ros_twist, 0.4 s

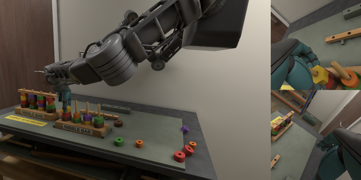R 483 -147 403, 0 0 -100, 100 0 0, 96, tips 15 -12 123, 21 106 124, 4 106 125, -13 107 122. L 598 124 111, 2 1 -100, -50 87 0, 42, tips 15 -18 124, 24 -75 125, 7 -75 125, -10 -42 57. Base. Camera 94 735 400, 24 -94 -23, -96 -26 7

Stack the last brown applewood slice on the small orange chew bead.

right_twist: {linear: {x: 0.000, y: 0.000, z: 0.000}, angular: {x: 0.00, y: 0.00, z: 0.00}}
right_gripper: {position: 0.096}
right_thumb: {thumb_x: 0.000, thumb_y: 0.000, thumb_z: 0.000}
right_index: {index_x: 0.000, index_y: 0.000, index_z: 0.000}
right_middle: {middle_x: 0.000, middle_y: 0.000, middle_z: 0.000}
right_ring: {ring_x: 0.000, ring_y: 0.000, ring_z: 0.000}
left_twist: {linear: {x: -0.003, y: -0.003, z: 0.042}, angular: {x: 0.00, y: 0.00, z: 0.00}}
left_gripper: {position: 0.050}
left_thumb: {thumb_x: 0.000, thumb_y: 0.002, thumb_z: 0.000}
left_index: {index_x: 0.000, index_y: -0.004, index_z: 0.000}
left_middle: {middle_x: -0.002, middle_y: -0.004, middle_z: 0.000}
left_ring: {ring_x: 0.000, ring_y: 0.003, ring_z: 0.015}
cmd_vel: {linear: {x: 0.000, y: 0.000}, angular: {z: 0.000}}
